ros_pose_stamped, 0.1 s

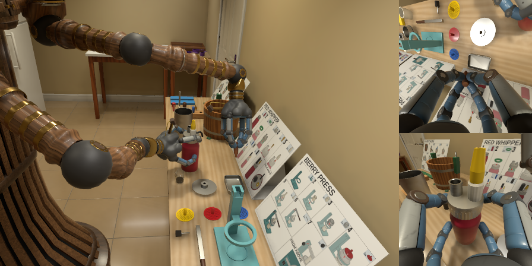R 670 176 128, 63 71 -32, 38 -64 -67, 96, tips 0 -59 178, 58 1 178, 5 57 178, -56 -6 177. L 866 87 202, 7 -45 -89, -83 46 -31, 13, tips 0 16 178, 16 0 178, 0 -16 178, -16 0 178. Base. Camera 725 -922 783, -1 88 -47, 100 4 6
right_pose: {position: {x: 0.6704, y: 0.1755, z: 0.1280}, orientation: {x: -0.813, y: -0.025, z: -0.398, w: 0.425}}
right_gripper: {position: 0.0956}
right_thumb: {thumb_x: 0.0000, thumb_y: -0.0585, thumb_z: 0.1781}
right_index: {index_x: 0.0578, index_y: 0.0011, index_z: 0.1781}
right_middle: {middle_x: 0.0046, middle_y: 0.0567, middle_z: 0.1775}
right_ring: {ring_x: -0.0555, ring_y: -0.0056, ring_z: 0.1775}
left_pose: {position: {x: 0.8663, y: 0.0872, z: 0.2023}, orientation: {x: 0.468, y: -0.851, z: 0.222, w: 0.078}}
left_gripper: {position: 0.0128}
left_thumb: {thumb_x: 0.0000, thumb_y: 0.0165, thumb_z: 0.1777}
left_index: {index_x: 0.0160, index_y: 0.0004, index_z: 0.1777}
left_middle: {middle_x: 0.0003, middle_y: -0.0159, middle_z: 0.1776}
left_ring: {ring_x: -0.0163, ring_y: 0.0001, ring_z: 0.1780}
base: {forward: 0.0000, left: 0.0000, turn_left: 0.000}

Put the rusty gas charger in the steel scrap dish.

right_pose: {position: {x: 0.6707, y: 0.1755, z: 0.1269}, orientation: {x: -0.810, y: -0.026, z: -0.401, w: 0.428}}
right_gripper: {position: 0.0809}
right_thumb: {thumb_x: 0.0020, thumb_y: -0.0385, thumb_z: 0.1731}
right_index: {index_x: 0.0296, index_y: -0.0174, index_z: 0.1680}
right_middle: {middle_x: -0.0173, middle_y: 0.0298, middle_z: 0.1685}
right_ring: {ring_x: -0.0303, ring_y: 0.0175, ring_z: 0.1684}
left_pose: {position: {x: 0.8732, y: 0.0833, z: 0.1515}, orientation: {x: 0.458, y: -0.846, z: 0.261, w: 0.083}}
left_gripper: {position: 0.0004}
left_thumb: {thumb_x: 0.0000, thumb_y: 0.0087, thumb_z: 0.1736}
left_index: {index_x: 0.0035, index_y: -0.0006, index_z: 0.1710}
left_middle: {middle_x: 0.0003, middle_y: -0.0045, middle_z: 0.1716}
left_ring: {ring_x: -0.0034, ring_y: 0.0001, ring_z: 0.1710}
base: {forward: -0.0001, left: -0.0001, turn_left: 0.000}
